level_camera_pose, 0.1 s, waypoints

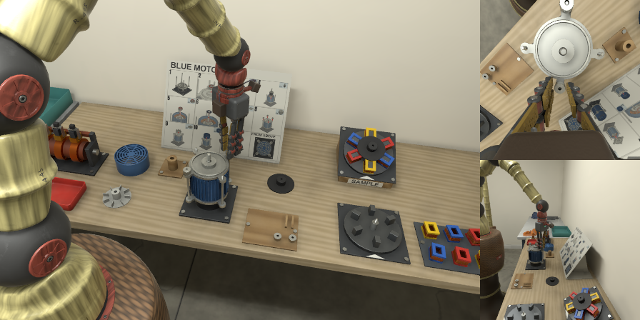R -5 632 768, 0 100 0, -68 0 74, 26. Base. Camera 1614, 3 66 75, 100 -4 0
R499658442500600500432500574026 B500500500

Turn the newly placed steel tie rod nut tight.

R499658442500600500430500571015 B500499500
